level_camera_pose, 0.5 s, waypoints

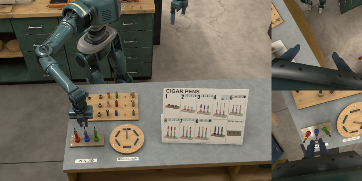R -276 1288 957, 1 100 0, 100 -1 3, 16. L 225 1066 1539, 0 100 0, 58 0 81, 110. Base. Camera 1441, -1 74 68, 100 1 0
R431822489501600500600499503016 L556766635500600500558500581110 B500500500

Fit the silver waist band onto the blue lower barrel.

R431824489500600500600500503011
